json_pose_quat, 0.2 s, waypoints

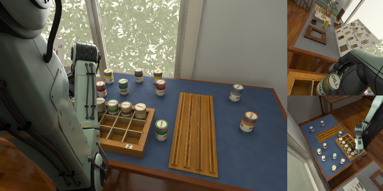R 388 299 147, 0 0 -100, 28 96 0, 42, tips 20 25 148, 31 86 150, 8 86 150, -14 51 67. Base. Camera -22 -220 622, 71 35 -61, 43 -90 -3
{"arm": {"position": [0.388, 0.299, 0.147], "rotation": [0.001, 0.142, 0.990, 0.000], "gripper": 0.042, "thumb": [0.020, 0.025, 0.148], "index": [0.031, 0.086, 0.150], "middle": [0.008, 0.086, 0.150], "ring": [-0.014, 0.051, 0.067]}, "base": [0.000, 0.000, 0.000]}

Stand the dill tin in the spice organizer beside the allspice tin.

{"arm": {"position": [0.388, 0.299, 0.133], "rotation": [-0.003, 0.142, 0.990, 0.001], "gripper": 0.027, "thumb": [0.020, 0.035, 0.147], "index": [0.030, 0.081, 0.149], "middle": [0.008, 0.081, 0.148], "ring": [-0.014, 0.051, 0.068]}}
